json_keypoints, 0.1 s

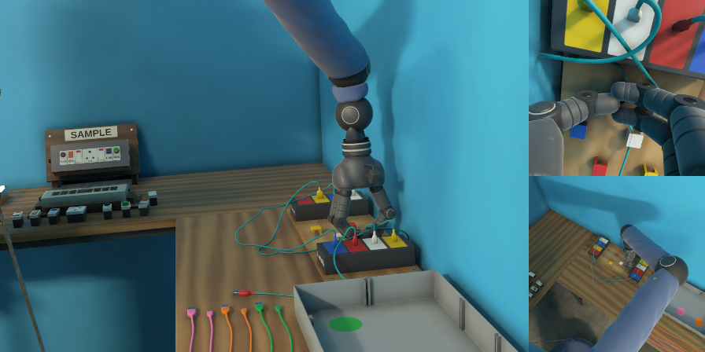R 873 -147 33, 1 -10 -100, -100 0 -1, 0, tips 0 -8 159, 15 3 160, -15 5 161. Base. Camera 340 -1481 537, 23 94 -24, 97 -25 -6
{"arm": {"points": [872.7, -135.2, 152.5, 883.4, -146.7, 33.1, 863.4, -146.6, 32.9], "thumb": [0.0, -8.3, 159.2], "index": [15.2, 2.9, 160.0], "middle": [-15.2, 4.8, 161.1]}, "base": [0.0, 0.0, 0.000]}

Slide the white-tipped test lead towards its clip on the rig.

{"arm": {"points": [873.7, -134.8, 150.9, 884.4, -146.1, 31.5, 864.4, -146.2, 31.4], "thumb": [0.0, -4.4, 156.6], "index": [15.2, 0.3, 158.6], "middle": [-15.2, 1.2, 158.9]}}
